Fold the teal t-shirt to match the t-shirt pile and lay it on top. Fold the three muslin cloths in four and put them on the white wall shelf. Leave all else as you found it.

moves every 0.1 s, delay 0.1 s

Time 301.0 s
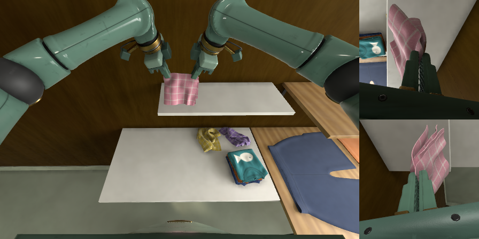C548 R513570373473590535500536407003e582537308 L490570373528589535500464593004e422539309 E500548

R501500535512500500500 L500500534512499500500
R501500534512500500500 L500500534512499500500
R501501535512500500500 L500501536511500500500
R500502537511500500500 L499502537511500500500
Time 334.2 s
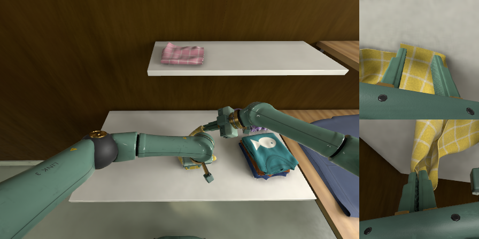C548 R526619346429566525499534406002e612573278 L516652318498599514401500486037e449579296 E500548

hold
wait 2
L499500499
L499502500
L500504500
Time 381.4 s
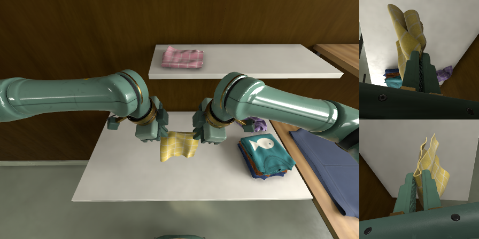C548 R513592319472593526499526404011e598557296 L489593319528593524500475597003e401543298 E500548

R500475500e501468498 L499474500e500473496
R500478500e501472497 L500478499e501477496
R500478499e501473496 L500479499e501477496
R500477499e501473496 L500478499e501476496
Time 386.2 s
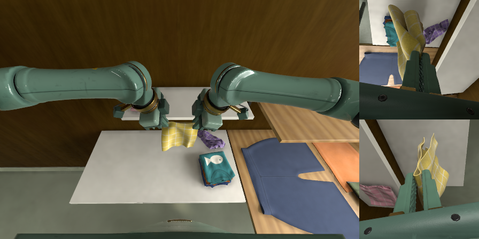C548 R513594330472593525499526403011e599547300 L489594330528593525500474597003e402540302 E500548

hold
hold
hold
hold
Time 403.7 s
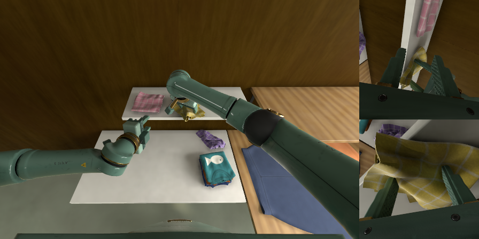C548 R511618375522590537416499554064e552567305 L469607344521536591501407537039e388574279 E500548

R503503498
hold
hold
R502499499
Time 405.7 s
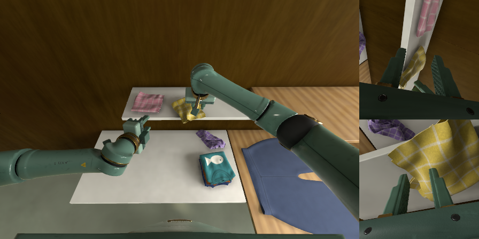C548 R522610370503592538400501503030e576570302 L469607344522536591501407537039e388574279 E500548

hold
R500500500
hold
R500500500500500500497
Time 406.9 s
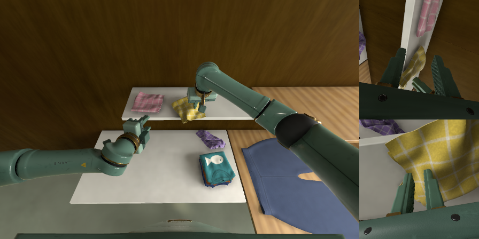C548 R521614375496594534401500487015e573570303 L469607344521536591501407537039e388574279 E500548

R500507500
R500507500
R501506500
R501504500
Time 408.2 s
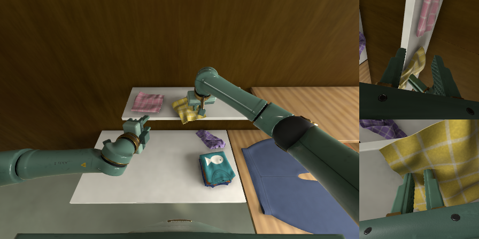C548 R521618375496594534401500487015e572571303 L469607344521536591501407537039e388574279 E500548

R500501500
R500501498
R500502496
R501502494
R501502492
R501503492
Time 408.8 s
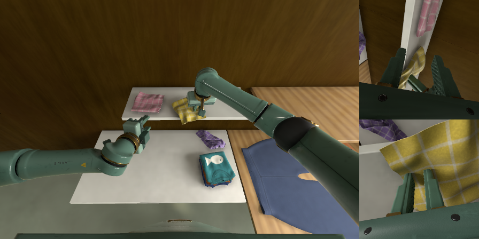C548 R521618374496594534401500487016e574572302 L469607344521536591501407537039e388574279 E500548

R501504492
R501504491
R502504491
R502505491
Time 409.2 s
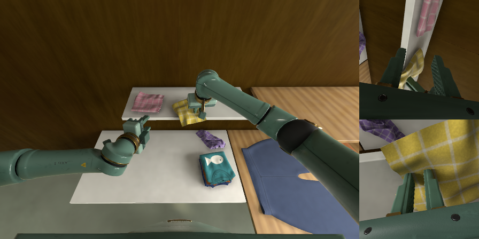C548 R521618371496594535401500487015e576573301 L469607344522536591501407537039e388574279 E500548

R502505491
R502505491
R502505491
R502505493
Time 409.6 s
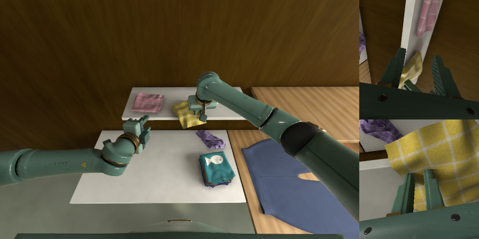C548 R522618368495594535401500487015e578574300 L469607344521536591501407537039e388574279 E500548

hold
R501505498
hold
hold
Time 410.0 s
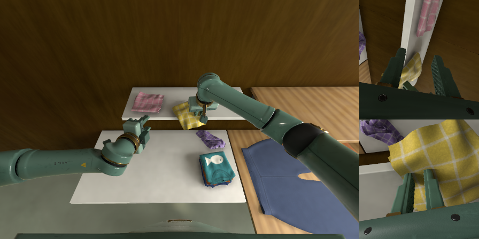C548 R522618367495594535401500487015e579574300 L469607344521536591501407537039e388574279 E500548

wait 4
L506502498501498500503
L513504495503497501506
L521507492505496501500e524523506
L525509490506494501500e531528505
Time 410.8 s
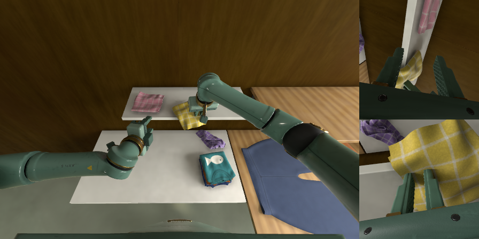C548 R522618367495594535401500487015e579574300 L474608342518533593500406534045e393579280 E500548

L527510490506493501500
L527509491506493501505
L526509493507494501500
L525509494507494501500
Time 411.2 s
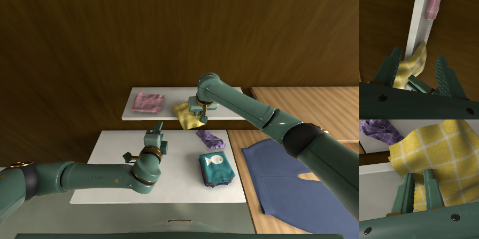C548 R522618367495594535401500487015e578574300 L484612339508525597498403525050e408592280 E500548

L524509496506494502500
L524508497505494501500
L523507497504495501500e534513498
L523507498504495501504e533511498
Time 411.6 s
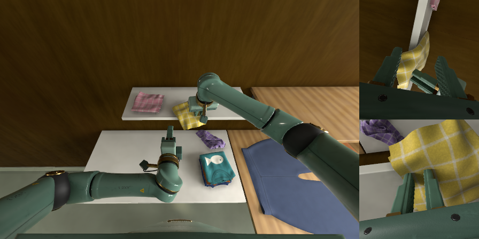C548 R522618367495594535401500487015e578574300 L494616338500517598498402517050e423599278 E500548

L522508498503495501500e533510496
L522508498503495501505e533509494
L521507499504494501500e533507494
L520506499504495501500
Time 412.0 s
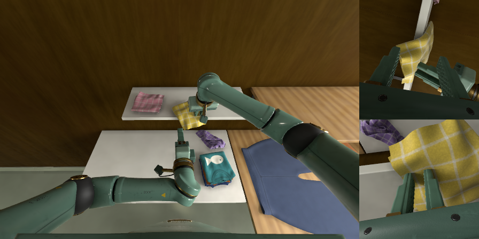C548 R522618367495594535401500487015e578574300 L503619337491512599499401512055e437603276 E500548

L516505499503496501500
L511503500502497500500
L506502500
hold
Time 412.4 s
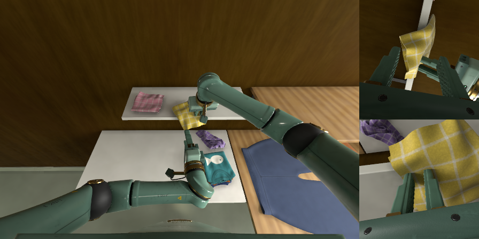C548 R522618367495594535401500487016e578574300 L508620337486509599499400508055e445604274 E500548

L500500500500500500500
L500500500
hold
L501500500500500500506
L501502504501499500500
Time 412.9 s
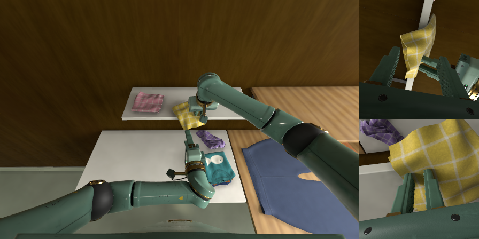C548 R522618367495594535401500487015e578574300 L508621337486508599499400508060e445604274 E500548

L502504508502498500512
L503507513504498501500
L503508516504497501508
L503507517504497501500
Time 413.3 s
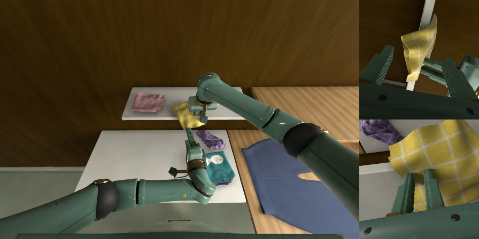C548 R522618367495594535401500487015e578574300 L509623342483504598499400504080e450603275 E500548

L502504517504497501500
L500501516
L499500516
L498500516
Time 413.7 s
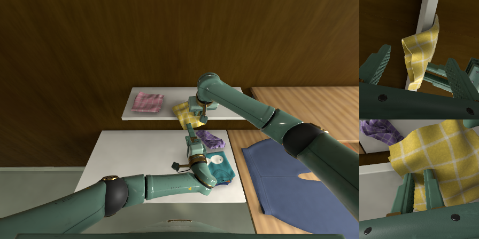C548 R522618367495594535401500487015e578574300 L510624349480500598500400500080e455601277 E500548

L497500517
L496500516
L496500515
L496500512
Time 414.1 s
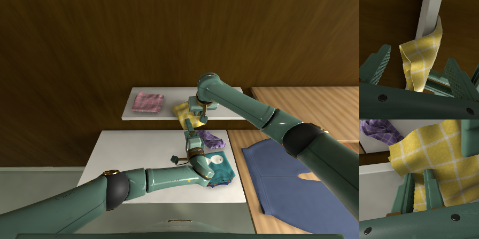C548 R522618367495594535401500487015e578574300 L508624356480500598500400500080e455599280 E500548

L496499509500500500493
L497499504e498496505
L499497501500500500487
L501494499
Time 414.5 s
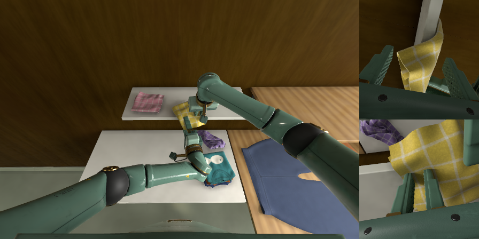C548 R522618367495594535401500487015e579574300 L507624358480500598500400500061e455597282 E500548

L502493498500500500491
L502493497
L501494496500500500492
L501495495
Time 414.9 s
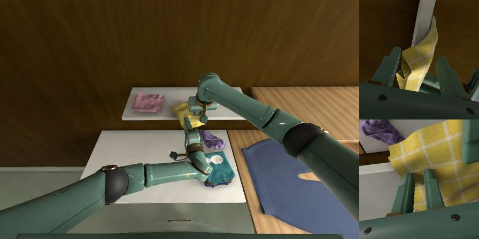C548 R522618367495594535401500487015e578574300 L508621357480500598500400500044e454597282 E500548

L501495494500500500491
L502495494
L502495494500500500492
L502495495
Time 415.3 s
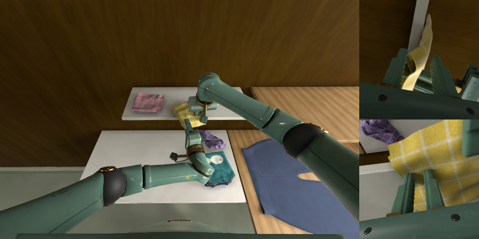C548 R522618367495594535401500487015e578574300 L508619354480500598500400500027e453598281 E500548

L501495495500500500495
L501496495
L501498496
L501499498
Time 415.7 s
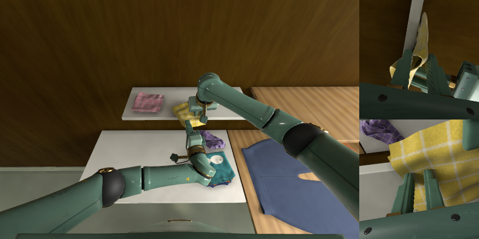C548 R522618367495594535401500487015e578574300 L509618352480500598500400500022e452599281 E500548

hold
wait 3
L501500500
hold
hold
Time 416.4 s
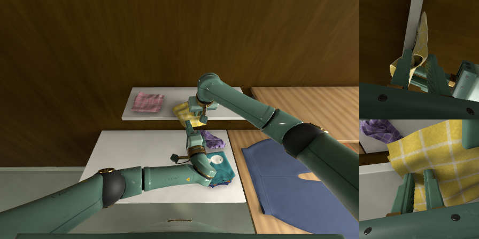C548 R522618367495594535401500487015e578574300 L509618352480500598500400500022e452599280 E500548

hold
L500501500500500500487
L500502500500500500478
L501503500
hold
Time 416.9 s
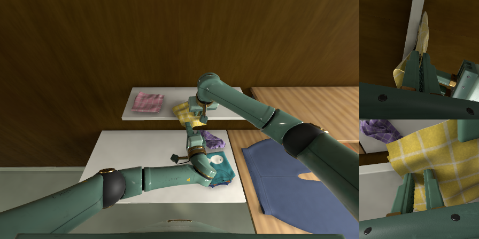C548 R522618367495594535401500487015e578574300 L509618352480500598500400500003e453599280 E500548

hold
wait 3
R501502498 L499500500
R501498498 L499500500500502500500
R502493498 L499500500500503500500
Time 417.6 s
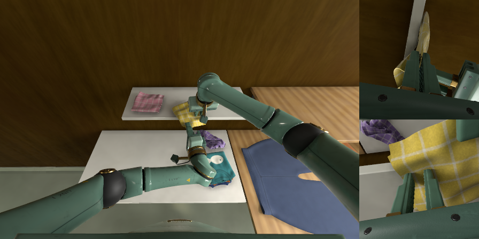C548 R522618366496594534401500487016e579574300 L509619352481500598500400500003e452599280 E500548

R502488498 L498499500500504500500
R502488497502498498500 L498499500500504500500
R503490497504496496504 L499499500500505500500
R506492496507493494500 L499499500500505500500
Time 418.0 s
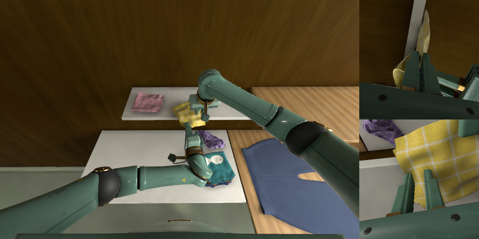C548 R523613365497593537401503484019e580573300 L509618352487500599500400500003e448599282 E500548

R509492495509492492500 L499500500500504500500
R511494493510491491500 L500500500500504500500
R513494492510491491504 L500499499500504500500
R514495491510491491500 L499499499500504500500
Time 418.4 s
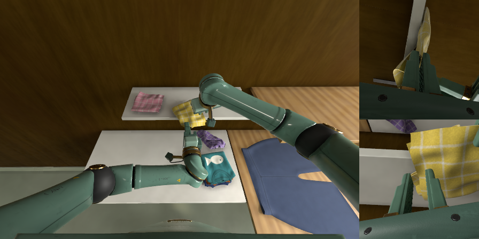C548 R527610363503587549405518474023e587573298 L508618352493500600500400500003e444598283 E500548

R514495491509491491500 L499500500500504500500
R515495491509491491500 L499500500500504500500
R515496491510491491504 L500499500500505500500
R514497490510491491500 L500499500500505500500
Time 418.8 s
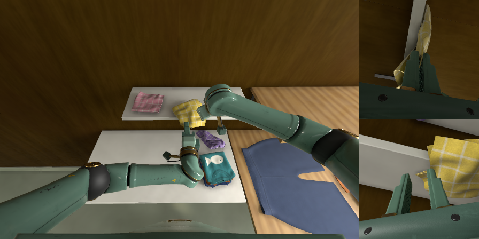C548 R534609359506578562413534466027e595574293 L508618352499500600500400500003e440597284 E500548

R512498490510491491500 L499500500500504500500
R509497491510491491500 L499500499500504500500e493495506
R507498491510491491503 L499499500500504500500
R504500491510491491500 L499499500500504500500
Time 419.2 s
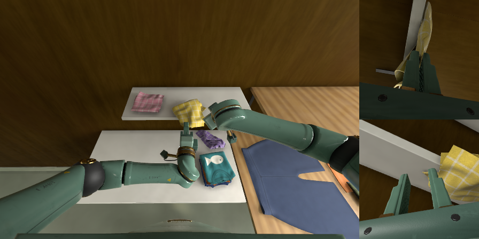C548 R538608356507568573423550461030e601574289 L508618352505500600500400500003e437595286 E500548

R502501491510491491500 L500500500500504500500
R501502491510491491500 L499500500500503500500
R501502490510491491503 L499499500500503500500
R501504490510491491500 L499499499500503500500
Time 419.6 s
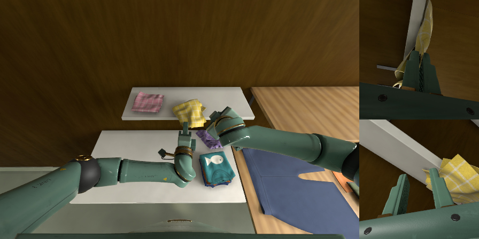C548 R538608352505556583436565460033e605575285 L508618352510500599500400500003e434594288 E500548

R500505490510491491500 L499499499500503500500
R500506490510491492500 L499500500500503500500
R501506490510491491503 L499500500501503500500
R501507490510491491500 L500499500501503500500
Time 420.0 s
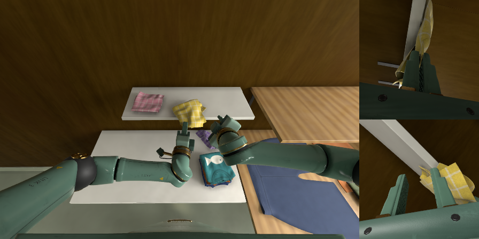C548 R539611348500543590450578463036e609576281 L507618352515500599500400500003e432593288 E500548

R500508490510490491500e507498495 L500499500500503500500
R500508491510490491500e506497496
R500508493510491491503 L499500499500502500500
R500508493509491492500 L499499499500503500500
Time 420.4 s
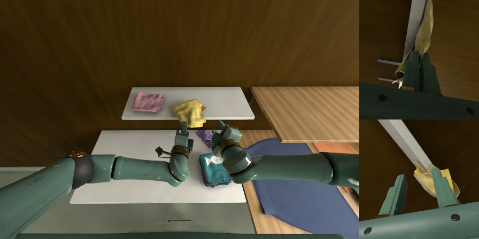C548 R539614345492530595466589469039e611576279 L507618352518500598500400500003e431592289 E500548

R500509494509491492500 L499500500500503500500
R499508495510491491500 L500500500500503500500
R497508496510491491500
R493508497510491491500 L500499500500502500500
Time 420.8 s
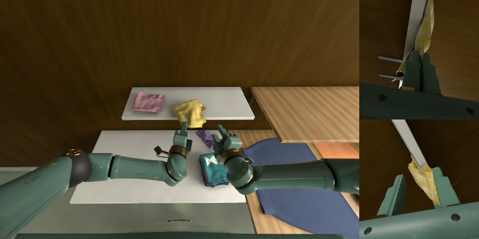C548 R538618343483518597481596479039e612576278 L507618352522500598500400500003e429590290 E500548

R489509498510491491500
R486510498510491491500 L499500500500501500500
R485510497510491492500e489504508 L500500499500501500500
R487508498508492493500
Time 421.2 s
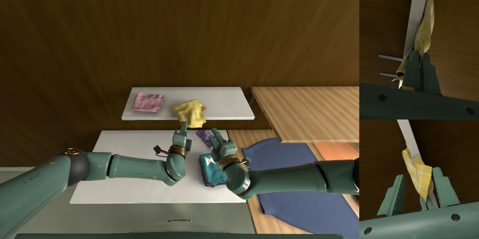C548 R533622342472507596495600492039e608578280 L507618352523500597500400500003e428590290 E500548

R490506499505494495500 L500499500500501500500
R495503500503497497500
R498501500501499499500
L500500499
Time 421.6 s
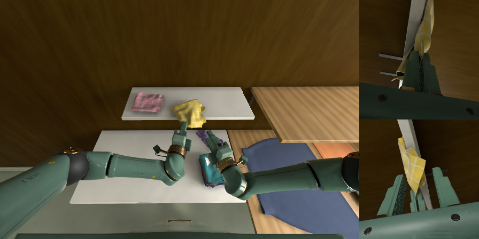C548 R530623342467503594501600497039e606579282 L507618352524500597500400500003e428589290 E500548

hold
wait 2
R498500502500502500503
R496500506501503500509
R494500510502505500500
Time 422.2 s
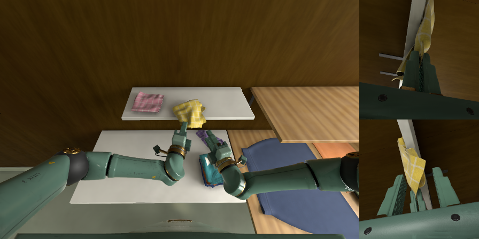C548 R529623343469503595500600497048e605580282 L507618352524500597500400500003e428590290 E500548

R492501512502506500503
R492500513501505501500
R494500513501504501500
R495500512
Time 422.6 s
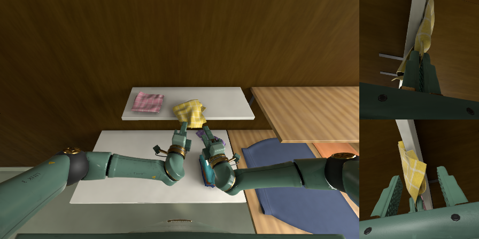C548 R527624348476500597499600500051e599583283 L507618352524500597500400500003e428590290 E500548

R496500512
R497499512
R498500511
R498500509e495497506
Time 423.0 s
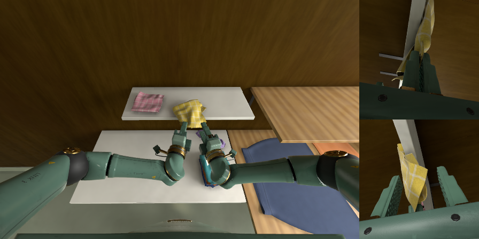C548 R525624353477500597499600500051e597583285 L507618352524500597500400500003e428590290 E500548

R499499506500500499496e496497506
R499498503
R500496500500500500490
R500494498
